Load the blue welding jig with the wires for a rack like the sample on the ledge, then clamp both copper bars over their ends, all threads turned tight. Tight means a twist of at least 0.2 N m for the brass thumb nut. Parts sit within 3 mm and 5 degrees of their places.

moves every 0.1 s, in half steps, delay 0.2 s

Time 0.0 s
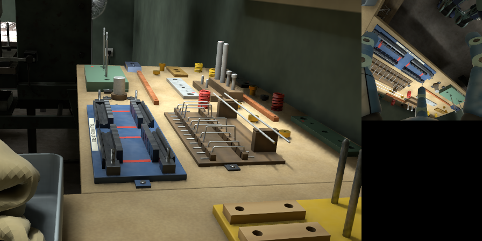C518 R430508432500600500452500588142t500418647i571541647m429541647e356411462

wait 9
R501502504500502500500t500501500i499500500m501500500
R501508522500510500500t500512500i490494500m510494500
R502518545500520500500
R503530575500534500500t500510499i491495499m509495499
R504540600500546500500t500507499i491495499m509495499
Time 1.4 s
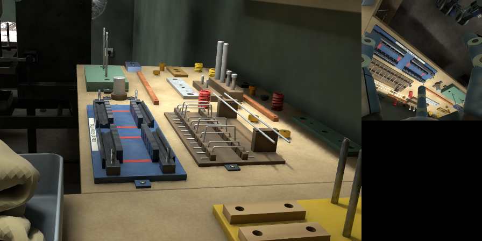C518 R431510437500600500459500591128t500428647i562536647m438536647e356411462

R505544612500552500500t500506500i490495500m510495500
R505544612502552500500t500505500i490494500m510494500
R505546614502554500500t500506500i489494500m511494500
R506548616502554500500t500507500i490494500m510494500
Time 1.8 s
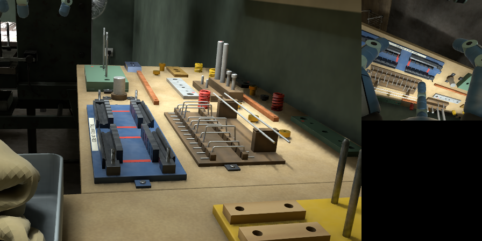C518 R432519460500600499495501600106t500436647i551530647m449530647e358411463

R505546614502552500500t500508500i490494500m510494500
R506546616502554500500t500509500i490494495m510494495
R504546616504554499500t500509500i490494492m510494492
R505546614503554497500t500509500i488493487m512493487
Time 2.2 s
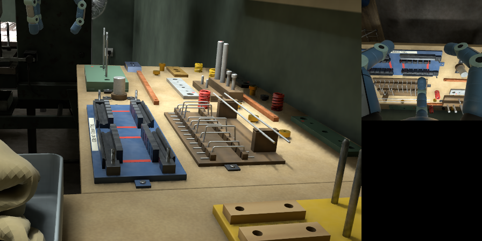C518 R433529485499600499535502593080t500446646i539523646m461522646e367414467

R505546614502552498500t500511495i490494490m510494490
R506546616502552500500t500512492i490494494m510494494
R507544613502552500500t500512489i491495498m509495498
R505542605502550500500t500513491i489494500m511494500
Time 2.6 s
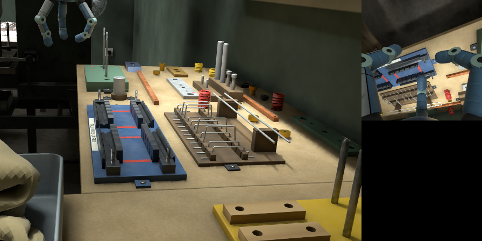C518 R434539510500600499569501572050t500460642i525515633m475515633e378419477

R504532579504538499500t500510494i494496500m506496500
R502522553504526499500t500507497i496497500m504497500
R502512526t500505499i497498500m503498500
R502504508t500504500
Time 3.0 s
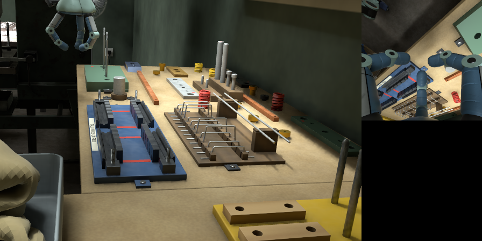C518 R435547528500600499587500549027t500473633i516509633m484509633e385426487

Rt500504500
R500500500500500500500t500506500
Rt500506500
Rt500505500
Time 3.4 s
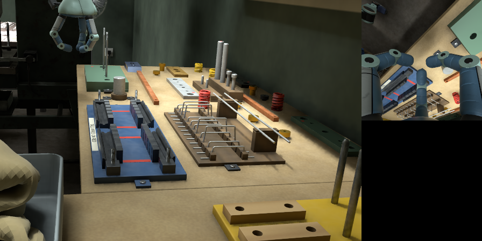C518 R435547529500600500588500548020t500479633i514508633m486508633e385426488

R500498500t500502498i496498497m504498497
Rt500501500i500500499m500500499
Ri501501500m499501500
Re495508495
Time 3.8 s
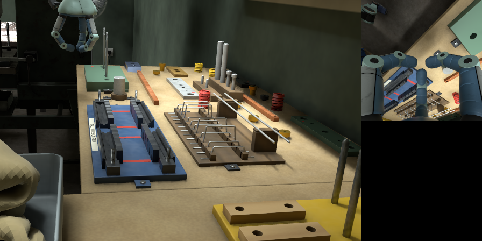C518 R435547529500600500588500548014t500483632i512507631m488507631e385426488

Re492512492
R500498498e490516490
Re490514490
Re490518490
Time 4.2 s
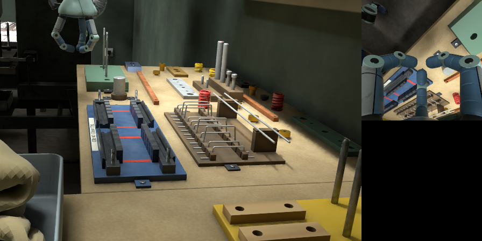C518 R435547529500600500588500548016t500484633i514508632m486508632e384428486

Re488520491
Re487522489
Re487524489
Re485524489
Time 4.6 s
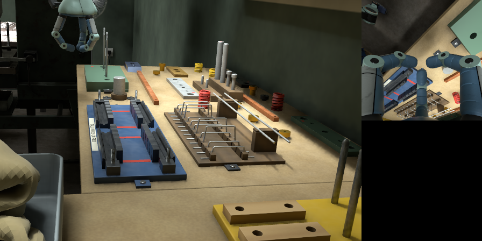C518 R435547529500600500588500548017t500484633i514508632m486508632e381433484

R500498500e485526487
Re485528489
Re487530489
Re487530489
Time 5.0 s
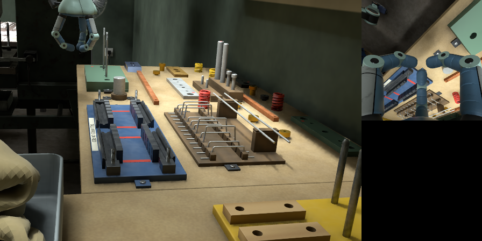C518 R435547529500600500588500548017t500484633i514508632m486508632e378438482

Re487530489
Re487530489
Re488532491
R500498500e490532490
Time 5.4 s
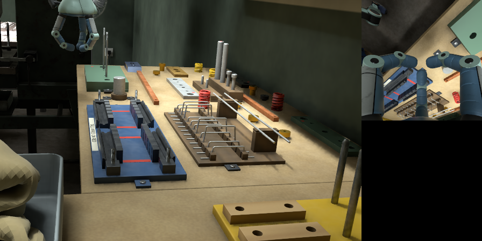C518 R435547529500600500588500548017t500484633i514508632m486508632e375445479

Re490532490
Re490532490
Re492534492
Re492534492
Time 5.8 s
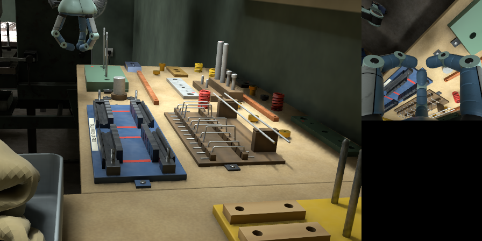C518 R435547529500600500588500548017t500484633i514508632m486508632e373452477

Re492536492
Re492536492
Re494536491
Re494538493
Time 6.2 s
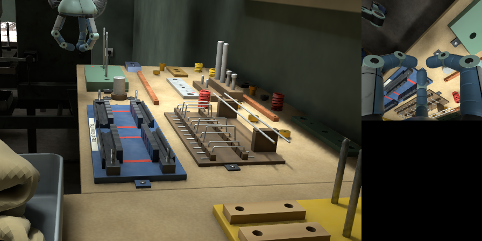C518 R435547529500600500588500548017t500484633i514508632m486508632e371460475

R500502500e496540493
Re496538493
Re497538495
Re499538494
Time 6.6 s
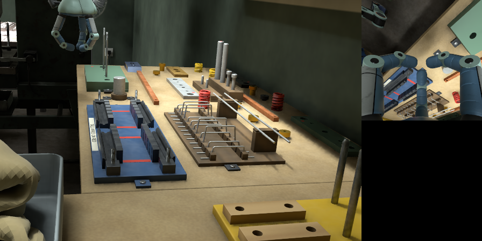C518 R435547529500600500588500548017t500484633i514508632m486508632e370468473

Re499532496
R500502500e500524498
Re500518498
Re500516498
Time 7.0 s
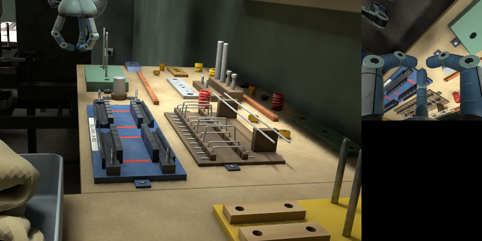C518 R435547529500600500588500548017t500484633i514508632m486508632e370475472

hold
Re500510500
hold
hold
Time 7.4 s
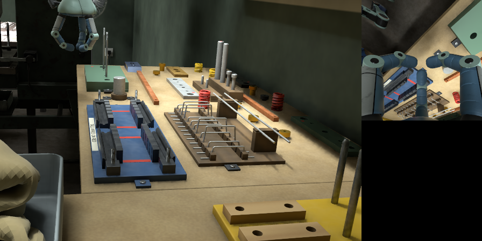C518 R435547529500600500588500548017t500484633i514508632m486508632e369478472

hold
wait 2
B503497498
B507492496
B512487493
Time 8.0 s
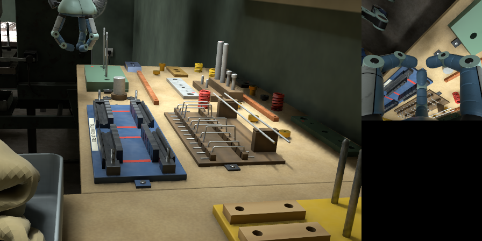C518 R435547529500600500588500548017t500484633i514508632m486508632e370478472

B516482490
B520478487
B523475486
B526472484
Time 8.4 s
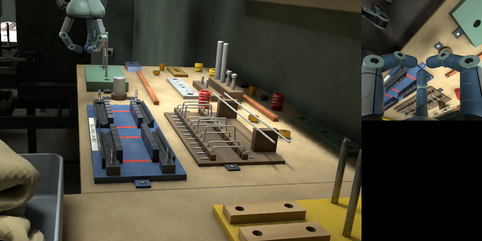C518 R445547524500600500589500546017t500484633i514508632m486508632e380478468

B528468482
B530465481
B532464480
B533464479
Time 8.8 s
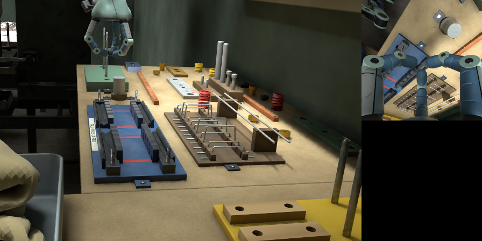C518 R465547513500600500591500541017t500484633i514508632m486508632e398478460

B533464479
B533463479
B532464480
B531465481
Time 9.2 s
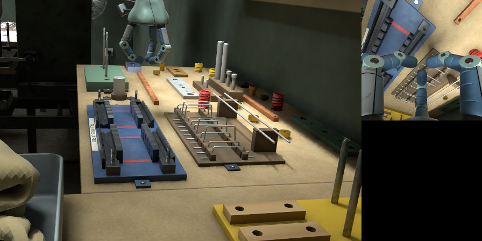C518 R488547498500600500594500535017t500484633i514508632m486508632e418478449

B529467482
B527470483
B524473484
B520477487
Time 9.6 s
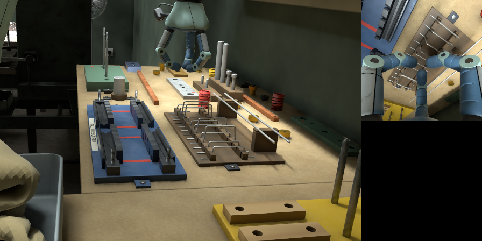C518 R509547482500600500596500529017t500484633i514508632m486508632e436478438

B517481489
B514486492
B510490494
B505495497
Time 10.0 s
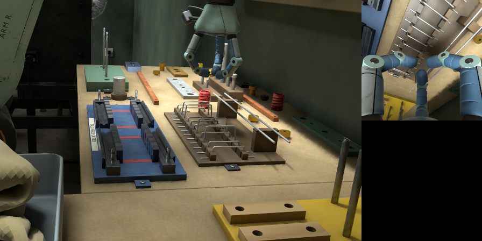C518 R522547472500600500597500526017t500484633i514508632m486508632e446478431

hold
hold
hold
hold
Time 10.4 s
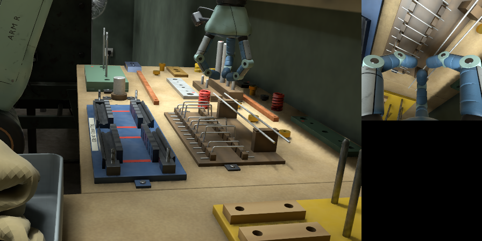C518 R525547470500600500597500525017t500484633i514508632m486508632e448478430

R513518503501500496500
R525538509504500489500
R536554514505500485500
R542560515506500482500
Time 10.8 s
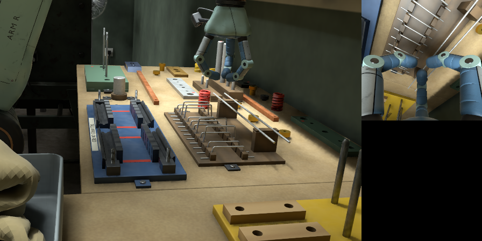C518 R527550470502600500597498525017t500484633i514508632m486508632e449479431

R536556512505500485500
R525546509504500489500
R515538505503500493500
R509530502
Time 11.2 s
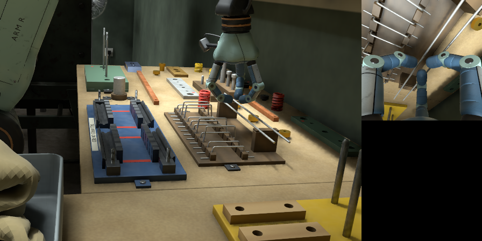C518 R535562473513599504596486525017t500484633i514508632m486508632e452480432

R502516502
hold
hold
hold
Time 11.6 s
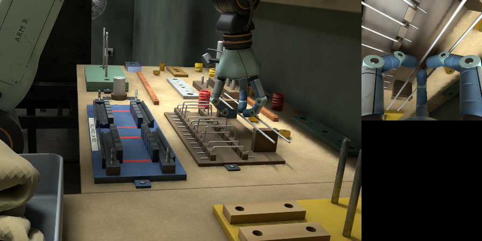C518 R537567474515599505596484525017t500484633i514508632m486508632e453480433

Rt500505500i496498500m504498500
hold
Rt500505500i496498500m504498500
Rt500505500i496497500m504497500
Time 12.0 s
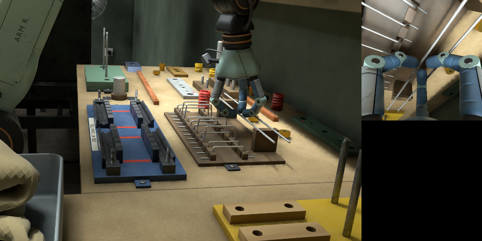C518 R537567474515599505596484525011t500487633i512507632m488507632e453480433

Rt500504500i496497500m504497500
Rt500499500i496497500m504497500
R502502500i496497500m504497500
Rt500501499
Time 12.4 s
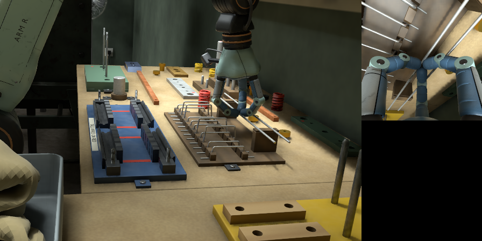C518 R537567474515599505596484525003t500490634i508505633m492505633e453480433

Rt500505498i498498498m502498498
Rt500507497i495497495m505497495
R500500500t500505497i496497496m504498496
R500484500i496497496
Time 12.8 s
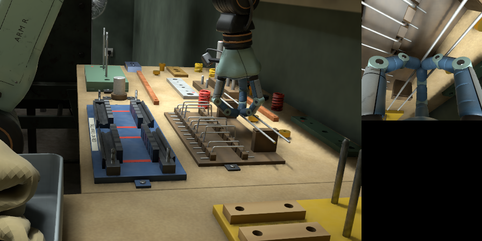C518 R537567474515599505596484525001t500490633i507504633m493504633e453480433

R496468499
R480462494
R461464490500500498500
R432476482501500496500t500504498i495497496m505497496
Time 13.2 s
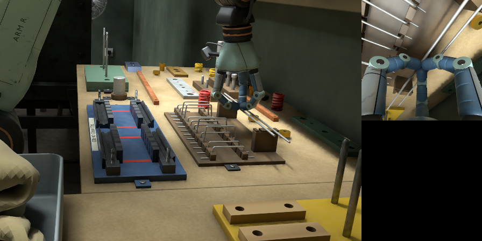C518 R535562473515599505596484525001t500490632i507504633m493504633e450479432

R410490475501500494500
R397496472501500494500
R395498472501500496500
R395498472501500496500
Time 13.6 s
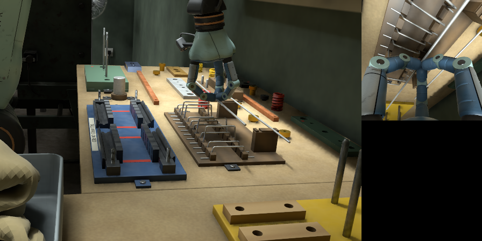C518 R517558469520598505595479524001t500491632i507505633m493504633e433475422

R398502474501500496500
R411512477501500496500
R428524479501500496500
R454532488502500498500
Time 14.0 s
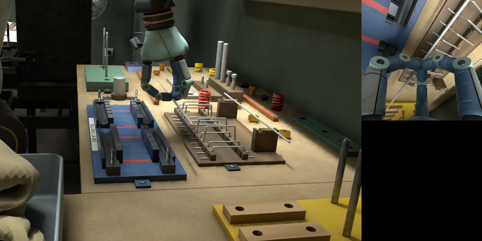C518 R495559463525597506594474524001t500491632i507505633m493504633e415476406

R481534496
R494522499500500500500
hold
R500500500
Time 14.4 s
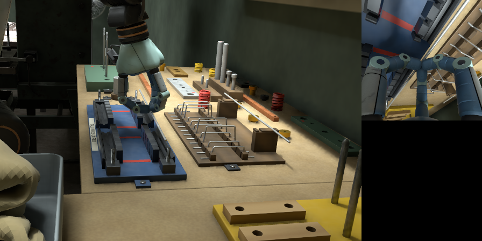C518 R489566461527596507593473524001t500491632i507505633m493504633e412477401

hold
hold
hold
R500512500502498502500
R500526500504496501500
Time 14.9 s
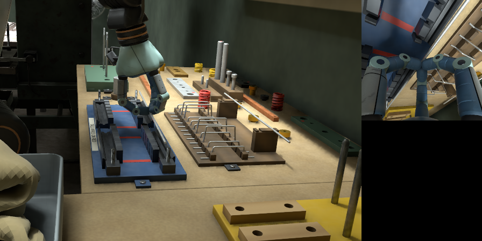C518 R489566461527596507593473524001t500491632i507505633m493504633e412477402

R498528500502496500500
R498522502502496500500
R500520502
R500518500
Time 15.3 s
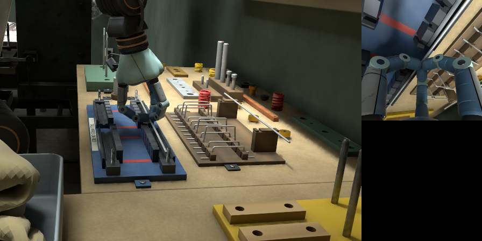C518 R489571462526596509593472526001t500491632i507505633m493504633e412476404

hold
hold
Ri496497497m504497497
hold
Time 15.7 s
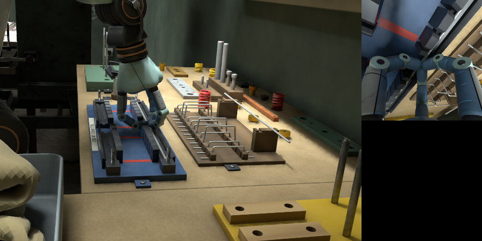C518 R489573462526596510592472526001t500491632i507505633m493504633e413476404

hold
Rt500501499i499498498m501499498
Rt500497500i504501499m497502499
Rt500494500i507503500m493503500
Rt500493500i507503500m493504500
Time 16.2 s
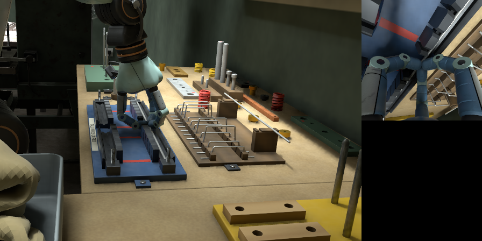C518 R489573462526596510592472526002t500490632i507505632m493505632e413476404

Rm495502501
Rt500498500
Rm498501501
hold
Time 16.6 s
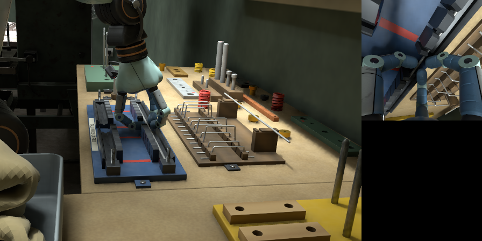C518 R489573462526596510592472526015t500483632i514508632m487508632e413476404

Rt500501500
R500498500
R498484498
R495468497500504502500
R504456499502514502500m500499500
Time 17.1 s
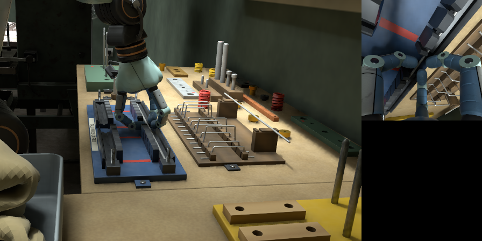C518 R489573462526596510592472526016t500484632i514508632m486508633e412476404

R518448506505524503500
R535458510507530505500m501500500
R548470512507532505500
R555480514507532503500
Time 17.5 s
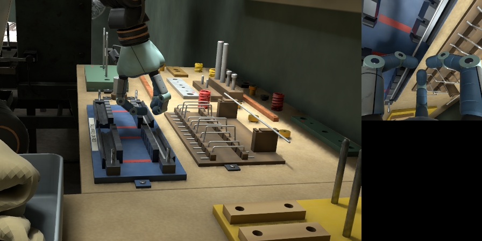C518 R491563462525596510595473513016t500484632i514508632m486508633e412476404

R559486515507534503500
R566492518507534503500
R572496519507534503500
R574498518507534503500
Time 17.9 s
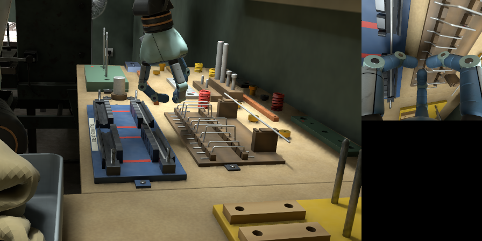C518 R503559465525597508596477487016t500484632i514508632m486508633e421475413

R576500518507534503500
R572500519507532503500
R572500519509534502500
R566500518509534502500
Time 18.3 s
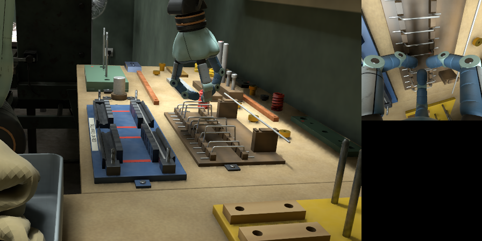C518 R520558469523597507590481462016t500484632i514508632m486508633e435475423

R559502515507532503500
R557508516507530503500
R555514514506528501500
R541526509504522501500
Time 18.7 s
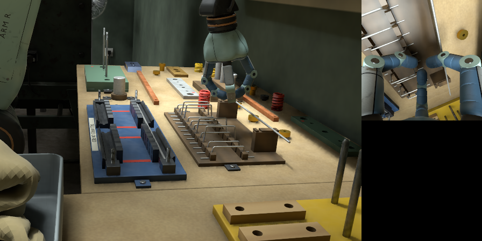C518 R534559473522597506578486440016t500484632i514508632m486508633e447478430

R522534505502514502500
R513534503
R507528503
R502514502
